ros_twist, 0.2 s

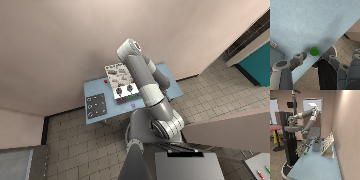R 370 -91 50, -2 -3 -100, -58 -81 3, 50, tips 0 -39 176, 30 122 159, 0 35 178, -30 124 158. Base. Head 0 63. Camera 3 156 944, 45 0 -89, -1 -100 0

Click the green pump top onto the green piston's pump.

twist: {linear: {x: 0.000, y: 0.000, z: -0.041}, angular: {x: 0.00, y: 0.00, z: 0.00}}
gripper: {position: 0.052}
thumb: {thumb_x: 0.000, thumb_y: 0.000, thumb_z: 0.000}
index: {index_x: 0.000, index_y: 0.000, index_z: 0.000}
middle: {middle_x: 0.000, middle_y: 0.000, middle_z: 0.000}
ring: {ring_x: 0.000, ring_y: 0.000, ring_z: 0.000}
cmd_vel: {linear: {x: 0.000, y: 0.000}, angular: {z: 0.00}}
head: {pan: 0.00, tilt: 0.00}
